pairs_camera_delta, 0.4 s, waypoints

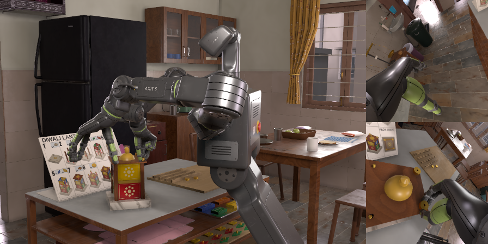R -168 147 1748, -1 99 12, 36 -11 93, 16, tips 15 30 124, 24 62 125, 6 60 124, -10 42 56, -22 42 51. L -242 101 1173, -1 99 13, 95 5 -31, 96, tips 15 12 123, 21 -106 124, 4 -106 125, -13 -107 122, -28 -104 102. Base. Camera 574, 1 -99 -12

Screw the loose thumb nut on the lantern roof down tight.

R: position x=-1 y=-1 z=+0 rotation rx=+0.1 ry=+16.0 rz=+1.9 grip=-15 thumb thumb_x=+3 thumb_y=+14 thumb_z=-4 index index_x=-2 index_y=-9 index_z=-3 middle middle_x=+0 middle_y=-3 middle_z=-2 ring ring_x=+0 ring_y=+0 ring_z=+0 little little_x=+0 little_y=+0 little_z=+0 | L: position x=+0 y=+1 z=-1 | base forward=+0 left=+0 turn_left=+0.0
